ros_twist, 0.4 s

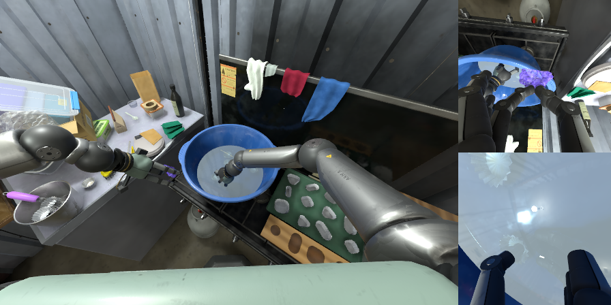R 584 32 725, 26 31 -92, -60 -70 -40, 17, tips 0 -19 145, 23 15 146, 0 16 146, -23 16 146. L 470 257 1021, 42 -28 -87, 56 83 1, 0, tips 0 9 146, 23 -77 145, 0 -6 148, -23 -77 145. Base. Head -2 50. Camera 131 -1 1518, 64 -2 -77, -3 -100 0

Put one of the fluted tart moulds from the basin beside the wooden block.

right_twist: {linear: {x: 0.000, y: 0.000, z: 0.006}, angular: {x: 0.00, y: 0.00, z: 0.00}}
right_gripper: {position: 0.015}
right_thumb: {thumb_x: 0.000, thumb_y: 0.007, thumb_z: -0.001}
right_index: {index_x: 0.000, index_y: -0.008, index_z: 0.000}
right_middle: {middle_x: 0.000, middle_y: -0.007, middle_z: 0.001}
right_ring: {ring_x: 0.000, ring_y: -0.007, ring_z: 0.001}
left_twist: {linear: {x: 0.000, y: 0.000, z: 0.000}, angular: {x: 0.00, y: 0.00, z: 0.00}}
left_gripper: {position: 0.000}
left_thumb: {thumb_x: 0.000, thumb_y: 0.000, thumb_z: 0.000}
left_index: {index_x: 0.000, index_y: 0.000, index_z: 0.000}
left_middle: {middle_x: 0.000, middle_y: 0.000, middle_z: 0.000}
left_ring: {ring_x: 0.000, ring_y: 0.000, ring_z: 0.000}
cmd_vel: {linear: {x: 0.000, y: 0.000}, angular: {z: 0.000}}
head: {pan: 0.00, tilt: 0.00}
